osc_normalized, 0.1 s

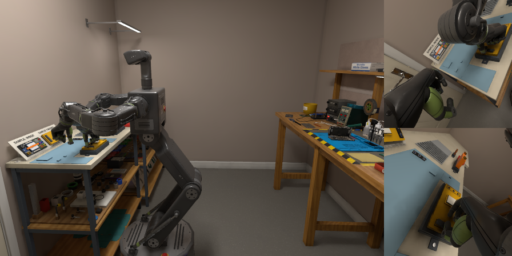R 377 49 40, 0 -3 -100, -10 -99 3, 3, tips 17 35 104, 18 62 108, 7 43 74, -10 40 66, -21 39 59. L 381 291 133, 0 0 -100, -85 52 0, 19, tips 17 -23 107, 17 -71 108, 6 -43 74, -10 -41 66, -21 -40 59. Base. Camera -300 1425 518, 4 -97 -25, -100 -4 -1

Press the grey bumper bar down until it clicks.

[0.007, -0.001, 0.032, 0.000, 0.000, 0.000, 0.65, 0.001, -0.007, -0.002, 0.000, 0.000, 0.000, 0.000, 0.000, 0.000, 0.000, 0.000, 0.000, 0.000, 0.000, 0.000, 0.000, 0.000, 0.000, 0.000, 0.000, 0.000, 0.61, 0.000, 0.000, 0.000, 0.000, 0.000, 0.000, 0.000, 0.000, 0.000, 0.000, 0.000, 0.000, 0.000, 0.000, 0.000, 0.000, 0.000, 0.000]
